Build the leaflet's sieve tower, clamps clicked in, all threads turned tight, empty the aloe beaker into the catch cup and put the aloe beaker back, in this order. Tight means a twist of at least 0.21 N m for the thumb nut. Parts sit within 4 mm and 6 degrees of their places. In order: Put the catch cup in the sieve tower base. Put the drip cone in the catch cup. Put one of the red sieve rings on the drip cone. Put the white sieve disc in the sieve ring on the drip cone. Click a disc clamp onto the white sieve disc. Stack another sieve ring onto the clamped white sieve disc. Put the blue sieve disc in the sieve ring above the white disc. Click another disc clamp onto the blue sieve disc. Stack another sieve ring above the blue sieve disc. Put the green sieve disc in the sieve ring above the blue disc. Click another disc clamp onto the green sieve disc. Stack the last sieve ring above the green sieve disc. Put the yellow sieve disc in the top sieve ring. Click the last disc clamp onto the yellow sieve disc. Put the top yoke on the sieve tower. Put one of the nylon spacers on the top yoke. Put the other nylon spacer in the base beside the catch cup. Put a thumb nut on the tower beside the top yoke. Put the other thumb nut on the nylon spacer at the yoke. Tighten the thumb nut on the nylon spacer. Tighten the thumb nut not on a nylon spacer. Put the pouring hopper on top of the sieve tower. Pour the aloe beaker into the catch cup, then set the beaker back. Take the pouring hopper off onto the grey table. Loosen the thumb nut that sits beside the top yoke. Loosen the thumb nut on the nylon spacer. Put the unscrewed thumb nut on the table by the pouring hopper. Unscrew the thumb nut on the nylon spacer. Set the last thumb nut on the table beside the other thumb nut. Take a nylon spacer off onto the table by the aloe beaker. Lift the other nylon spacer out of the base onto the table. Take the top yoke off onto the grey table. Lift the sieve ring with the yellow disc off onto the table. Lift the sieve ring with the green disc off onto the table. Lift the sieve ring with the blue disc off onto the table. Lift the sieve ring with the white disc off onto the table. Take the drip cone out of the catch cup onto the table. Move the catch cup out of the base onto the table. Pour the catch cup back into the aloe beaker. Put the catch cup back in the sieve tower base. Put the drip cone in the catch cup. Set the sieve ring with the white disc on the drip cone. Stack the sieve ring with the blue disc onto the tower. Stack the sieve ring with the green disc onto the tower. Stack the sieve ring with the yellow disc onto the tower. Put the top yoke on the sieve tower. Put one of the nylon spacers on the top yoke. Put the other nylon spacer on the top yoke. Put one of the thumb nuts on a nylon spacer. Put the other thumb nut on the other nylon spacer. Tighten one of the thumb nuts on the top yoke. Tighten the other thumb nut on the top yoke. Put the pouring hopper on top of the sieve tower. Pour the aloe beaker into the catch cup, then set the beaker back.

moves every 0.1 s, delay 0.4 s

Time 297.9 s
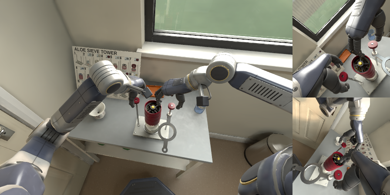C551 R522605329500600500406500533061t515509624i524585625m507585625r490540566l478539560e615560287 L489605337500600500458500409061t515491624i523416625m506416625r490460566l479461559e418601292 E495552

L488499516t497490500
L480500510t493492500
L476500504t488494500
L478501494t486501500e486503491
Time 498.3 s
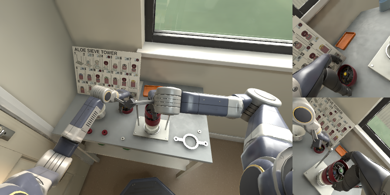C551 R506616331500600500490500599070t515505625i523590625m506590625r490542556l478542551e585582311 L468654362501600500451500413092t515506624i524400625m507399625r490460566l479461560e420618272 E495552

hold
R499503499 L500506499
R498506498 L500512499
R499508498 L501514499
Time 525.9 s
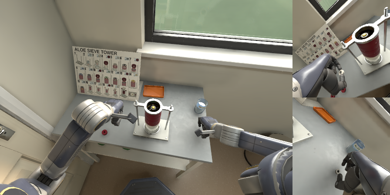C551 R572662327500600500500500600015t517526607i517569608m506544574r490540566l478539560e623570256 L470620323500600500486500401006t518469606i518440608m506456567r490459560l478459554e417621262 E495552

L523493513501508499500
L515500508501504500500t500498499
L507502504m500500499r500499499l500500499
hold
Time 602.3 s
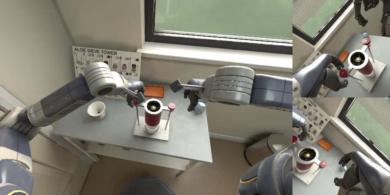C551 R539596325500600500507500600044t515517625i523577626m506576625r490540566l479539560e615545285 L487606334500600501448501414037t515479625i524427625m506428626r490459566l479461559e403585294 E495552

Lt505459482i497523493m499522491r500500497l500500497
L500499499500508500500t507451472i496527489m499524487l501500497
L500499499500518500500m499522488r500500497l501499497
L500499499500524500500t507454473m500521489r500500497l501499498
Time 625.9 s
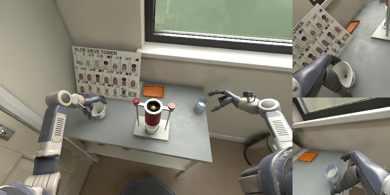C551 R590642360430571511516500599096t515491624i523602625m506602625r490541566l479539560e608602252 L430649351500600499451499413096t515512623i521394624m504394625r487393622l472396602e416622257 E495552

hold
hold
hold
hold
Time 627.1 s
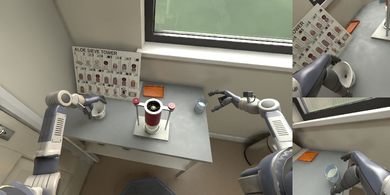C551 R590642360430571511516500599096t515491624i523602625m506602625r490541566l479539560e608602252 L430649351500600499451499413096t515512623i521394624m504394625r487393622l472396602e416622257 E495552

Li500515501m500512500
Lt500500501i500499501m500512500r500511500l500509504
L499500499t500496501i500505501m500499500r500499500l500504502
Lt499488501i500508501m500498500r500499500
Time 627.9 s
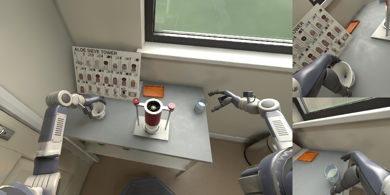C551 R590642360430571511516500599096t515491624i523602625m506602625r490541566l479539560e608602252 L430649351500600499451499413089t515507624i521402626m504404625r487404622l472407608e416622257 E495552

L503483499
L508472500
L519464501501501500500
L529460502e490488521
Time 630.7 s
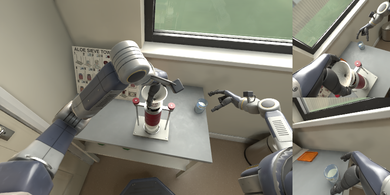C551 R590642360430571511516500599096t515491624i523602625m506602625r490541566l479539560e608602252 L508590330500600500448500415085t515503624i521403624m504403625r488403622l472407608e437592304 E495552

hold
hold
hold
L498499499
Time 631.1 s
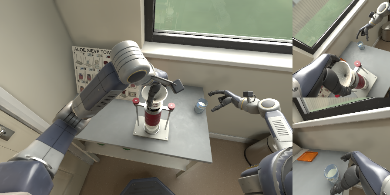C551 R590642360430571511516500599096t515491624i523602625m506602625r490541566l479539560e608602251 L508590330500600499447500415085t515503624i521403624m504403625r488403622l472407608e437592304 E495552

hold
hold
hold
L499504498500500502500
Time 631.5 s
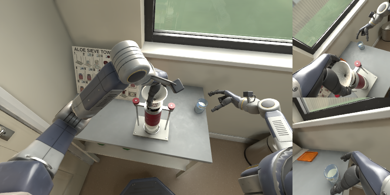C551 R590642360430571511516500599096t515491624i523602625m506602625r490541566l479539560e608602251 L508590330500600499447500415085t515503624i521403624m504403625r487403622l472407608e437592304 E495552

L498508497500500504500
L498510497
L499511497
L499510498
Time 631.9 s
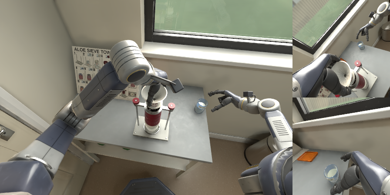C551 R590642360430571511516500599096t515491624i523602625m506602625r490541566l479539560e608602251 L508590330500600499447499415085t515503624i521403624m504403625r487403622l472407608e437592304 E495552

L499508499
L499504499
hold
hold
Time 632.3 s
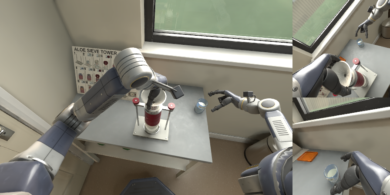C551 R590642360430571511516500599096t515491624i523602625m506602625r490541566l479539560e608602251 L507595329496600499448497415085t515503624i521403624m504403625r487403622l472407608e437594303 E495552

R492506500e499500502 Lt500493501i500505501m500501500r500501500
R485513502 L499499499t501500500i500501500m500501500r500501500
R480517503 Lt500502500i500499500m500498500r500498500l500499499
R479518502 L499498499t500502500i500497500m500497500r500497500l500497499
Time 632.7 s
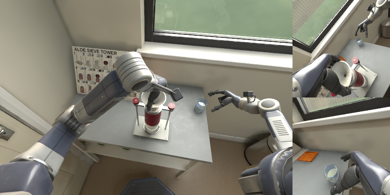C551 R590642360430571511516500599096t515491624i523602625m506602625r490541566l479539560e608602252 L507597329496600499447498415085t515503624i521403624m504403625r487403621l472407608e436595302 E495552

R482515501 L499496499t499503500i500496500m500495500r500495500l500496498
R486511501 L499493498t500507499i500496501m500492500r500493500l500492496
R492506500 L499484498t500507499i500493499r500493500l500492496
L498477500i500496499e499478513
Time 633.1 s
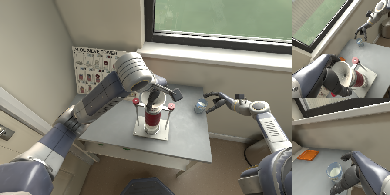C551 R583648361430571511516500599096t515491624i523602625m506602625r490541566l479539560e606604252 L507597329496600499447498415089t515505624i521401624m504403625r487402621l472408608e436596302 E495552

R499499499 L493476505t500501500i500499500l499493497e487471514
L484480511l499494497e477473509
L472487519500500499500l499495497e471486500
R499499499 L463495525501500498500e469501492
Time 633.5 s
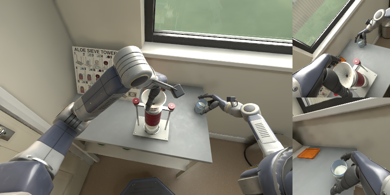C551 R579652362430571511516500599096t515491624i523602625m506602625r490541566l479539560e603607253 L508592329497600499447498415096t515513623i521394624m504394625r487394622l473403606e437593304 E495552

L460504527e470510487
L460510526500500498500
L461512524
L465511521501499499500
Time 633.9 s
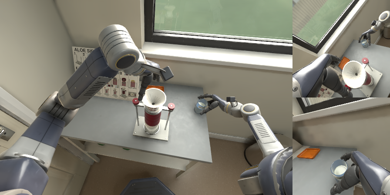C551 R578653362430571511516500599096t515491624i523602625m506602625r490541566l479539560e603608253 L499585336497600500447498415096t515513623i521394624m504394625r487393621l472397603e429583307 E495552

L474508515
L483505509
L492502504
hold
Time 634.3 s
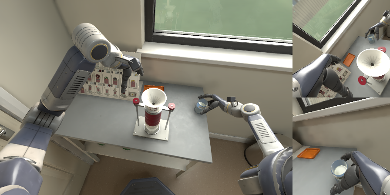C551 R579652362430571511516500599096t515491624i523602625m506602625r490541566l479539560e604607253 L482589347499600500447499415096t515513623i521394624m504394625r487393621l472399604e417588300 E495552

hold
hold
hold
hold
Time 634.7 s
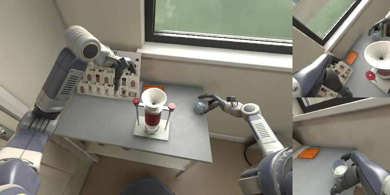C551 R579652362430571511516500599096t515491624i523602625m506602625r490541566l479539560e604607253 L476591351500600500448500415096t515513623i521394624m504394625r487393621l472399604e413591297 E495552

hold
R498499499 L499500499
hold
R499499499
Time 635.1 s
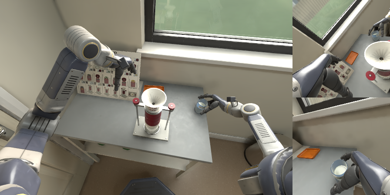C551 R579652362430571511516500599096t515491624i523602625m506602625r490541566l479539560e604607253 L476591351500600500448500415096t515513623i521394624m504394625r487393621l472399604e413591297 E495552

hold
Rt500505500i500495500m500496500
Rt500513500i500487500m500488500
R499500499t500513500m500488500
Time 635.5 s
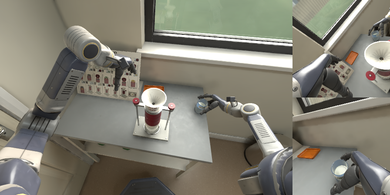C551 R578652362430571511516500599096t515491624i523602625m506602625r490541566l479539560e604608253 L476591351500600501448500415096t515513623i521394624m504394625r487393621l472399604e413591297 E495552

Rt500512500i500489500m500488500
Rt500513500i500488500m500488500
Rt500514500i500488500m500488500
Rt500505500i500494500m500492500
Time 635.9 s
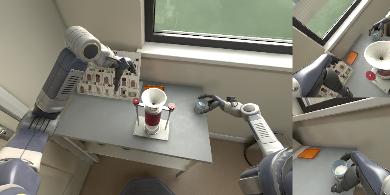C551 R579652362430571511516500599079t515500624i523593625m506595625r490541566l479539560e604608253 L476591351500600500448500415096t515513623i521394624m504394625r487393621l472399604e413591297 E495552

Rt500506500i500498500m500498500r500500499
Rt501515498i500495499m500495498r500500497l500500498
Rt502525495i499490498m500490497l501500497
Rt502524495i499490499m500489497r500500497
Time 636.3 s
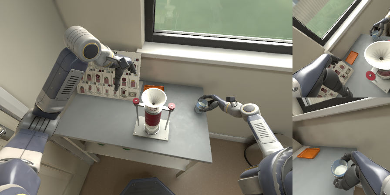C551 R578653362430571511516500599051t515514624i523579625m506581625r490541566l479539560e603608253 L476591351500600500448500415096t515513623i521394624m504394625r487393621l472399604e413591297 E495552

Rt502525494i499486498m500485497r500500497l501501497
R500496499
R498485499501499499500r500500497l500500498e507493499
R495471498502499498500r500500497l500500498e511488496
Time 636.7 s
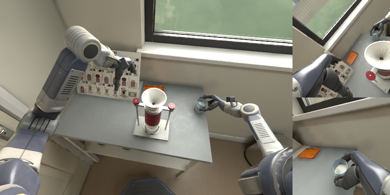C551 R578653362430571511516500599047t515517624i523578625m506581625r490541563l479539557e603608253 L476591351500600500448500415096t515513623i521394624m504394625r487393621l472399604e413591297 E495552

R486460495504498497500e511487492
R476456492505496496500t501526494r500501497l500501498e511488491
R467457491506496495500e510488493
R463460490506496494500e509488495
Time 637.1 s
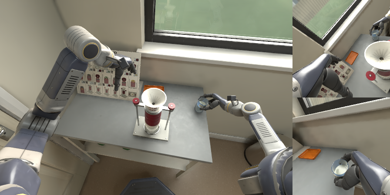C551 R578649362431571511515499599047t515517624i524577625m507580625r490541560l479540555e605606252 L476591351500600500448500415096t515513623i521394624m504394625r487393621l472399604e413591297 E495552

R462461490506496495500t502526494i499488498r500501499l500501499e508488499
R462462489506496495500e508489503
R462462489507496495500e508489506
R462462489506495495500r499501499l500501499
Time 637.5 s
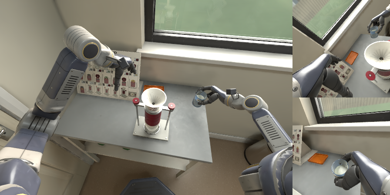C551 R567631359435575514511491599047t515517624i524577625m507580625r490541557l478541552e609601249 L476591351500600501448500415096t515513623i521394624m504394625r487393621l472399604e413591297 E495552

R462461489506495495500t502527494i499486498m499485497
R463461489506496495500
R463461488506496495500
R463461488506496495500
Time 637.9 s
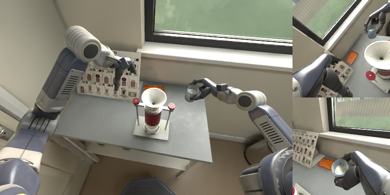C551 R551615354441579517503481598047t515517624i524577625m507580625r490542557l478542552e613596249 L476591351500600500448500415096t515513623i521394624m504394625r487393621l472399604e413591297 E495552

R463462489506496495500t502525495i499488498m500487497
R462463489506496495500t502524495i499489498e499482543
R464464489506496495500t502523495m500488497e497477545
R467467490506496496500e493476543
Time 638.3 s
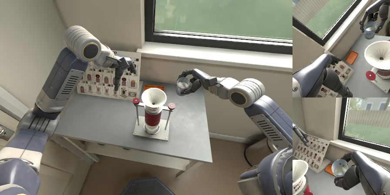C551 R536598350446582521495472596047t515516624i524577625m506579626r489543556l478542551e615592257 L476591351500600500448500415096t515513623i521394624m504394625r487393621l472399604e413591297 E495552

R475475492504497497500t502522496e493481534
R484484494503498498500t502523495e493486522
R492492496
hold
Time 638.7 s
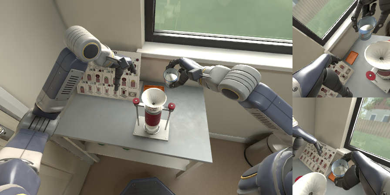C551 R520583346451584525487464593047t515516624i524577625m506579625r489543556l478542551e614584275 L476591351500600500448500415096t515513623i521394624m504394625r487393621l472399604e413591297 E495552

Rt502525495m499487497
hold
Ri498488498
Rm500487497
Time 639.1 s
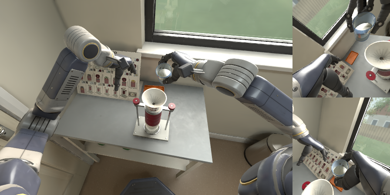C551 R514577344453584527484461591047t515516624i524577625m506579625r489543556l478542551e612578285 L476591351500600500448500415096t515513623i521394624m504394625r487393621l472399604e413591297 E495552

hold
hold
hold
hold
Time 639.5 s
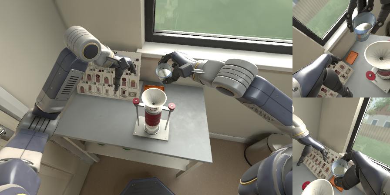C551 R514577344452584527484461591047t515516624i524577625m506579625r489543556l478542551e612578285 L476591351500600500448500415096t515513623i521394624m504394625r487393621l472399604e413591297 E495552

Rt501526494
hold
hold
hold
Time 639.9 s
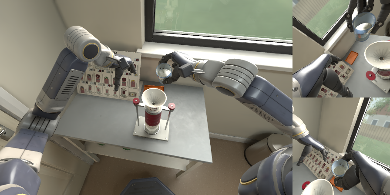C551 R514577344452584527484461591047t515516624i523577625m506579625r489543556l478542551e612578285 L476591351500600500448500415096t515513623i521394624m504394625r487393621l472399604e413591297 E495552

hold
hold
hold
hold
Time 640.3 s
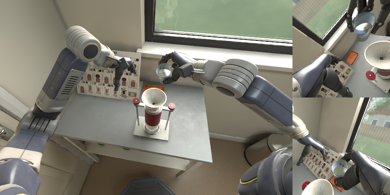C551 R514577344452584527484461591047t515516624i523577625m506579625r489543556l478542551e612578285 L476591351500600500448500415096t515513623i521394624m504394625r487393621l472399604e413591297 E495552

R499502497506500495500
R498506495513500491500
R496506493515500490500
R496506493515500490500
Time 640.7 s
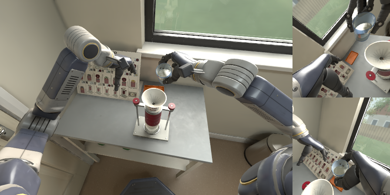C551 R514577344452584527484461591047t515516624i523577625m506579626r489543556l478542551e612578285 L476591351500600500448500415096t515513623i521394624m504394625r487393621l472399604e413591297 E495552

R496505494515500490500e496507501
R496504495514500491500e496507501
R497503495513500491500e496508501
R498503496511500492500e496508500
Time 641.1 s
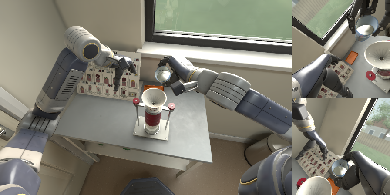C551 R514580343463583542479448583047t515516624i523577625m506579626r489543556l478542551e611581285 L476591351500600500448500415096t515513623i521394624m504394625r487393621l472399604e413591297 E495552

R498502496511500493500e497507499
R498502496511500493500e497506498
R498501496510500493500e497506499
R498501496510500493500e497506499
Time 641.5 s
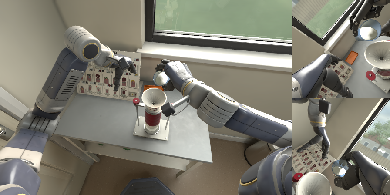C551 R513581342473577558471436571047t515516624i523577625m506579626r489543556l478542551e609584285 L476591351500600500448500415096t515513623i521394624m504394625r487393621l472399604e413591297 E495552

R498501496511500493500e498505498
R498501496511500493500e498505497
R498501496510500493500e498504498
R498500496510500493500e498503499
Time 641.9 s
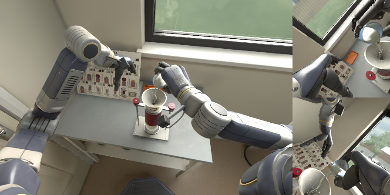C551 R513582341481569570464429560047t515516624i523577625m506579625r489543556l478542551e608587285 L476591351500600501448500415096t515513623i521394624m504394625r487393621l472399604e413591297 E495552

R498500496510500493500e499502500
R497500496510500493500e499502500
R497500496511500493500e499501500
R497500495511500493500
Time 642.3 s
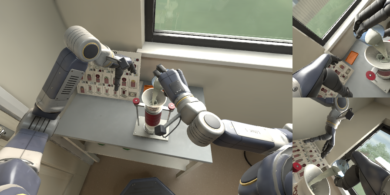C551 R512583340488559580456425549047t515516624i523577625m506579625r489543556l478542551e607590284 L476591351500600500448500415096t515513623i521394624m504394625r487393621l472399604e413591297 E495552

R497500495510500493500
R497499495510500493500
R497498495510500493500
R497498495510500493500
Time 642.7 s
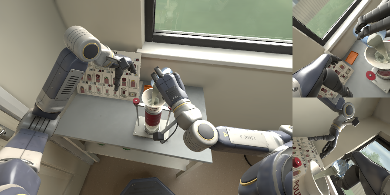C551 R511582339493546588448423536047t515516624i523577625m506579625r489543556l478542551e607591283 L476591351500600500448500415096t515513623i521394624m504394625r487393621l472399604e413591297 E495552

R497499495510500493500
R497500495511500493500
R497500495511500493500
R497500495510500493500
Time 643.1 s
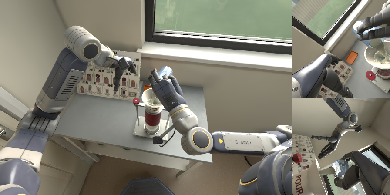C551 R510581338497533594440424525047t515516624i523577625m506579625r489543556l478542551e607591284 L476591351500600500448500415096t515513623i521394624m504394625r487393621l472399604e413591297 E495552

R497499494510500493500
R497500494510500494500
R498500496506500496500
hold
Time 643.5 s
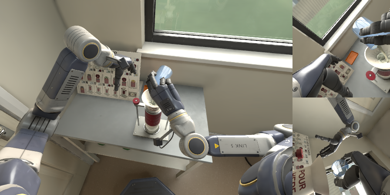C551 R509581336500517599432428513047t515516624i523577625m506579625r489543556l478542551e606590285 L476591351500600500448500415096t515513623i521394624m504394625r487393621l472399604e413591297 E495552

hold
hold
hold
hold
